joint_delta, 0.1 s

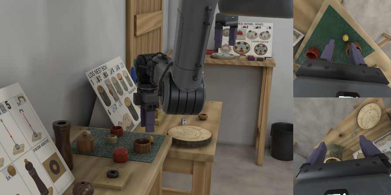R joints -39 117 20 111 -62 11 128, 408 -448 301, 0 0 -100, 0 100 0, 94. L joints 8 -3 -40 87 28 -96 73, 403 12 64, 0 0 -100, -87 49 0, 44. Torso joints 761. Base. Camera -390 854 487, 66 -70 -27, -72 -69 1

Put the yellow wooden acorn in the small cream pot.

L500500485496542503558500 B500500500
